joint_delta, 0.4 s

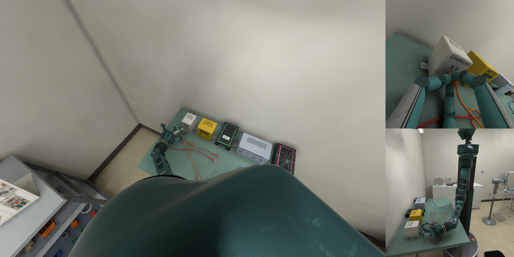R joints 9 16 51 -103 -40 -155, 499 -280 43, 1 -99 -13, -99 -3 11, 1, tips 0 -5 149, 11 6 151, -8 5 151. Torso joints 722. Base. Head -38 57. Camera 84 -39 784, 43 -34 -84, -61 -79 0

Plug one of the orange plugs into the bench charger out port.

R521514481479518516526t500521485i468482473m532485474
